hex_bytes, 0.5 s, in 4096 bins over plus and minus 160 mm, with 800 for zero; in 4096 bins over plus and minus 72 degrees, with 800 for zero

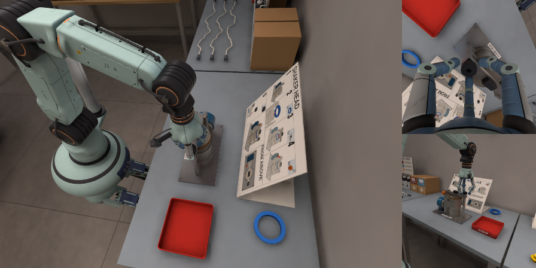R -80 534 331, 0 100 0, -10 0 99, 41, tips 0 -28 146, 25 15 146, -25 15 146. Camera 731, -8 81 58, 100 9 0

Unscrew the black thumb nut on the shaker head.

8008008007F8803E8FB60800800800800800800800800800
